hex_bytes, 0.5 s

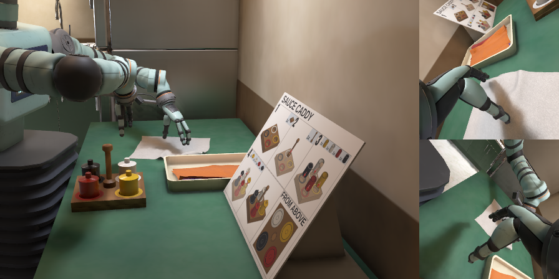R -239 356 1260, 0 100 1, -3 -1 100, 81, tips 13 -10 103, 18 87 105, 3 89 105. L -107 434 1415, 2 100 -1, -72 2 69, 81, tips 13 11 103, 18 -89 104, 4 -90 105. Base. Camera 483, 0 29 96, 100 -1 0

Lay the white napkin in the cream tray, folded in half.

7D498B8558077F88570008008008008008008008008008006097DC7D97FD814B9E000800800800800800800800800800800800800
